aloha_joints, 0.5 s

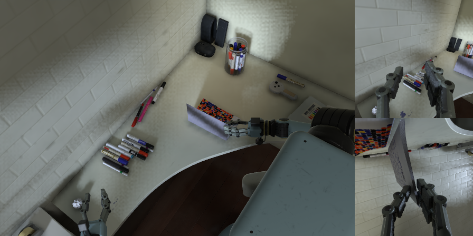R joints -31 36 95 158 -28 -125, 371 -344 123, 88 43 -19, -42 90 12, 12. L joints 3 27 104 93 -45 117, 532 207 315, 68 -73 -11, -73 -68 0, 40. Torso joints 537. Camera 67 295 1314, 36 -40 -85, -81 -59 -6
[0.048, 0.467, 1.818, 1.631, -0.790, 2.048, 0.39, -0.544, 0.621, 1.652, 2.759, -0.487, -2.186, 0.12, 0.537]

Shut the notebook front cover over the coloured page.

[0.048, 0.466, 1.818, 1.629, -0.791, 2.049, 0.39, -0.528, 0.709, 1.560, 2.818, -0.482, -1.655, 0.11, 0.537]
